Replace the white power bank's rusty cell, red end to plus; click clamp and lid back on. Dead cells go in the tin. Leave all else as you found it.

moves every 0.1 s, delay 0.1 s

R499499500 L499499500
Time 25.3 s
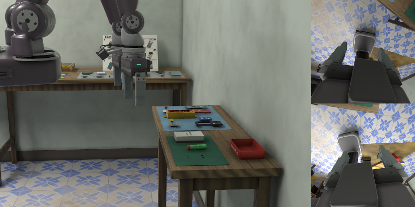C513 R487567552499600500537501407094e460444552 L471574648500600500537500407094e436456646

B505500506
B516499521
B529498539
B538498550
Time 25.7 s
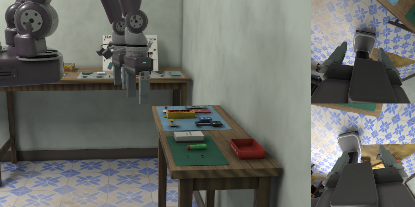C513 R491566557500600501541501409094e464444555 L471573653501600501541500409094e438456648

B539498550
B530498539
B516499521
hold
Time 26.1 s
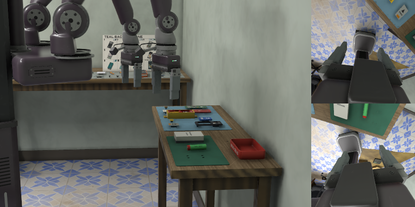C513 R512567579498600500553501415094e484444573 L479575671500600500553500415094e444456661

hold
hold
hold
hold
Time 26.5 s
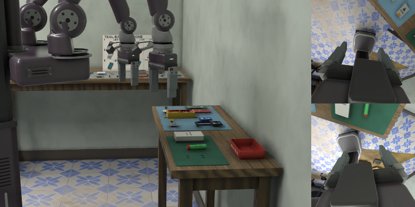C513 R508566577500600500553501415094e483444573 L476573669501600500553500415094e443456661

R501500502
hold
hold
hold
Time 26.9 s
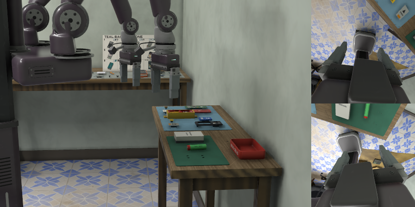C513 R510567578499600500553501415094e484444573 L477574670500600500553500415094e444456661

R507510511500504500484 L510509493502505493482
R515522522500509500500 L522518485503509485500
R521530529500513500500 L529522478504513480500
R523533532500514499500 L531522473505515477500
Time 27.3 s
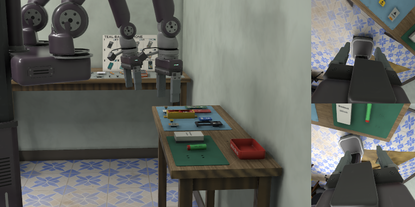C513 R514573584499600500545500411078e488449577 L483579665514599502545496411076e446458659

R523534534500514499500 L530519468505515475500
R523534534501515499500 L528514463504515474500
R524534534501515499500 L524510463504515474500
R523534534501514499500 L521506461504515474500
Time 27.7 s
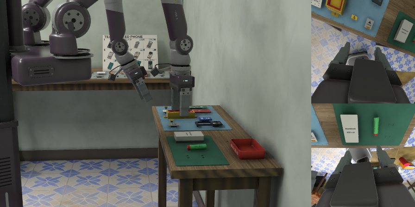C513 R526590600499600499522500402078e501468590 L498587649553585502518491402076e451471648

R519528528501512499500 L516503460503515474500
R515520521501510499500 L512499459502515473500
R507511512 L507495458501515473500
L502493457501515473500
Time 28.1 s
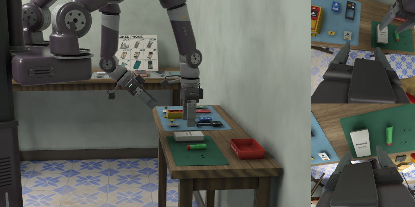C513 R532600609499600500508500400078e505478595 L503588634577563492496492400076e453481640

R499499501500500499500 L495490457500514473500
L490488459499513474500
L488489467499511478500
L489491476499508483500
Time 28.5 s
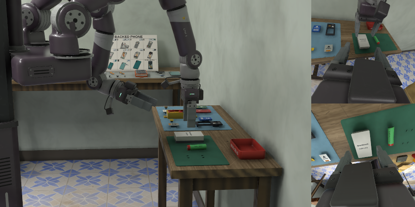C513 R532600609500600500508500400078e505479596 L501584616592532476475498403076e452496630

L492495487499505490500
L496497495
hold
hold
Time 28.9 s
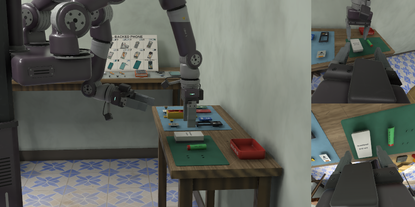C513 R533600609500600500508500400078e505479596 L499582611593520470469500405076e451503627

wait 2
R499498500 L498499501
hold
R498498500
hold
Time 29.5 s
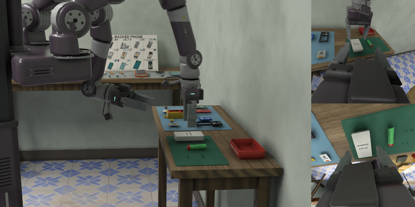C513 R533600609500600500508500400078e505479596 L499582612593520470469500405076e451503627

hold
L498499500
R499499501
R499500501
R499501501
hold
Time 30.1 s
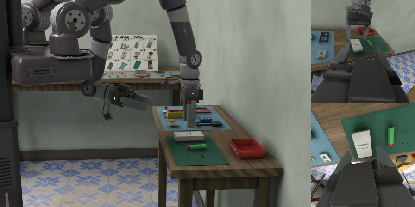C513 R532600609500600500508500400078e505479596 L499582612593520470469500405076e451503627

hold
hold
R499507500
R499515500
R499518500
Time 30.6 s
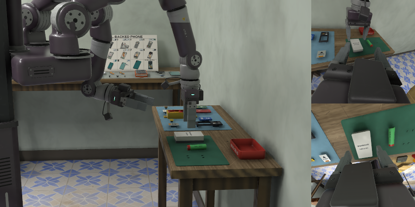C513 R532603610500600500508500400078e506482597 L499582612593520470469500405076e451503627

R499518500
R499517500
R499515500
R498509500
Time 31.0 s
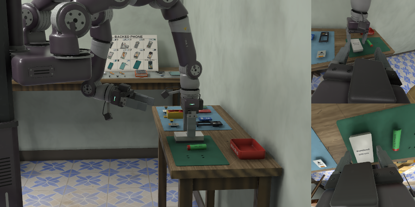C513 R533611609500600500508500400078e508489597 L499582612593520470469500405076e451503627

hold
hold
R499499500500500499460
R499499500500500499460
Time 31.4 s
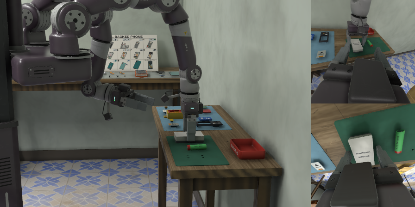C513 R533612609500600500508500400077e508490598 L499582612593520470469500405076e451503627

R499499500500500500460
R499499501500500500490
R499499501500500500490
R499499500500500500490
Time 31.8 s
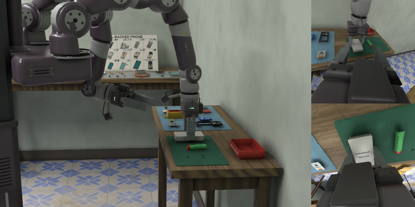C513 R533612609500600500508500400057e508490598 L499582612593520470469500405076e451503627

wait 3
L499499500
hold
hold
R499484500
R499468500500501500500
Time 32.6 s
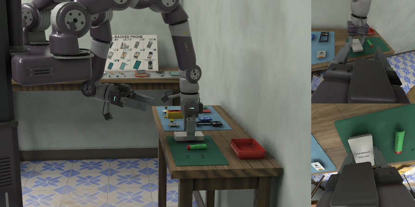C513 R533612609500600500508500400057e508490598 L499582612593520470469500405076e451503627

R499461496500505503500
R498461492500510505500
R499467490501513507500
R500473489501515508500 L501500500
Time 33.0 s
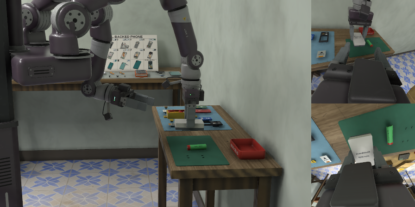C513 R532596607496600501498501400057e505476593 L499582612593520470469500405076e451503627

R500478488501516508500 L509502497
R500479488500516508500 L518503494
R500482490500513506500 L526505492
R499486493500509504500 L530506491500499500500
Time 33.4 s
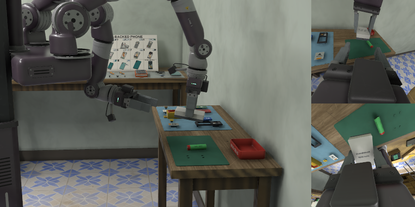C513 R533588603485599504478501402057e505472588 L503583610593520470469500405076e452503627

R499492497500505502500 L526505492
L518503494
L508501497500500500500
L501500499
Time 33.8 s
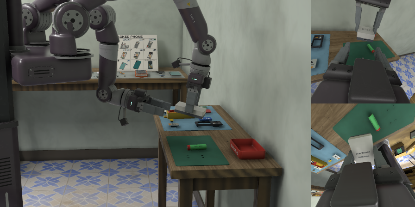C513 R533585601482598505470500405057e505471586 L515586606594520471470500405076e454506625

R498498500
hold
hold
hold
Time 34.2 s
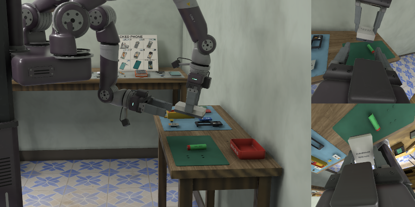C513 R533585601482598505470500405057e505470586 L515586606594520471470500405076e454506625

L511498495499500499500
L524498490499501498500
L530501488
L530504490
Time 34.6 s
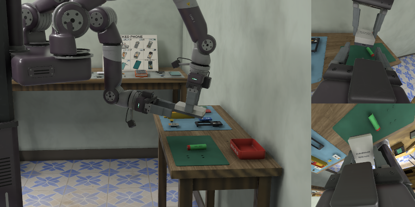C513 R533585601482598505470500405057e505470586 L524586603594518470469500405076e455509625

L530505491
L529504491
L526504492
L521503493
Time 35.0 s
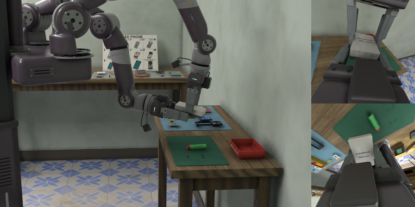C513 R533585601482598505470500405057e505470586 L536588599594518470469500405076e457513624

L512501496
L503500499
hold
hold
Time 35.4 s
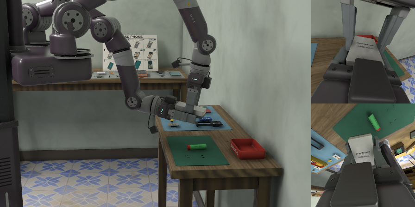C513 R533585601482598505470500405057e505470586 L540589597594518470469500405076e458517624

L498499501
L498500501500500500460
L498500501500500500460
L498499500500500500460
hold
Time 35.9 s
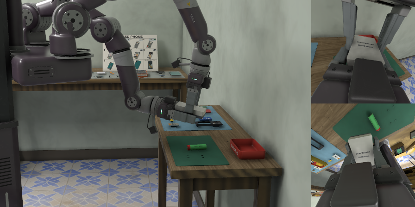C513 R533585601482598505470500405057e505470586 L540590598594518470469500405076e458517624

hold
L499499501500500500490
L499499501500500500490
L499499500500500500490
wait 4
R500492500
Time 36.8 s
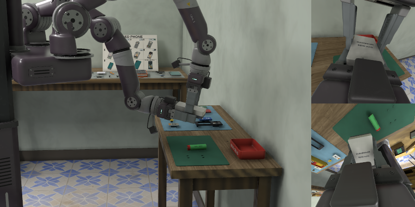C513 R533585601482598505470500405057e505470586 L540590597594518470469500405061e458517624

R501484499
R503475495500499500500
R504471488500498500500
R504483472500494498500
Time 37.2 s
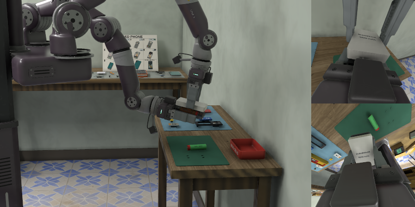C513 R534579600483598505470500405057e504467585 L540590597594518470469500405061e458517624

R503497456499490495500
R503503449499489494500
R503504447499489494500
R502504448498488494500
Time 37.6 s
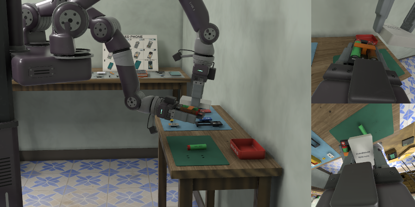C513 R536576583488599504482502402057e502462575 L540590597593518470469500405061e458517624

R502505448498488493500
R502507449498489493500
R502513452498489494500
R501527463499491496500
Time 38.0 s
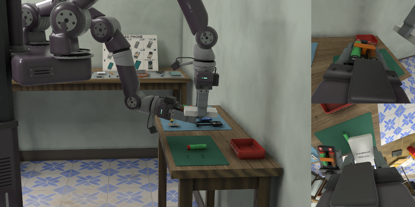C513 R538579558498600501501501400057e502463559 L540590597593518470469500405061e458517624

R501540476499495497500
R500548489499498498500 L499499501
R499550498
R499548501
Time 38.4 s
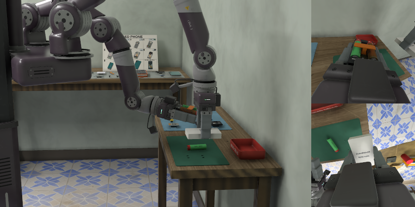C513 R539597549500600501508501400057e509478554 L540590597593518470469500405061e458517624

R499542501
R498531500
R498519500
R498508501
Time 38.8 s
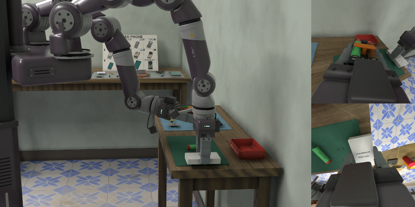C513 R539613549501600500508500400057e513491553 L540590597593518470469500405061e458516624

R498502501500500499515
hold
hold
hold
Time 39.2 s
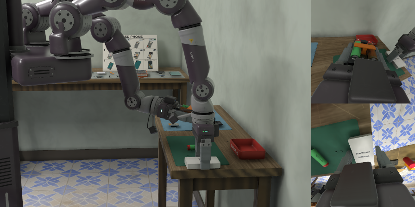C513 R539615549502600500508500400072e513491553 L540590598594518470469500405061e458517624

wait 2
R499483501
R499465501
R499453500
R498448500
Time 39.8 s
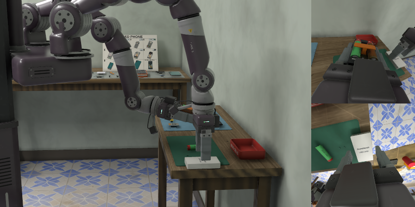C513 R539603550502600500508500400072e510481554 L540590598594518470469500405061e458517624

R498445501
R498446505500501501488
R498453518500504503500
R497463532500507505500
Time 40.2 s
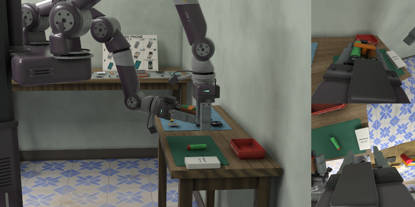C513 R539583551502600500506500400060e503466555 L540590597594518470469500405061e458517624

R495479545501510506500
R494493553501511507500
R494500555501512507500
R495501555501512507500
